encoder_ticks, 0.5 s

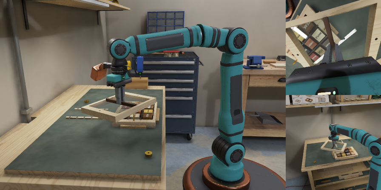R joints -22 0 96 0 84 54, 612 225 134, -1 1 -100, 53 85 0, 12. Base. Camera 443 1218 466, 7 -95 -29, -100 -7 -1
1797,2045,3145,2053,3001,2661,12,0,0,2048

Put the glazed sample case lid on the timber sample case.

1899,1950,3253,2048,2988,2227,0,0,0,2048
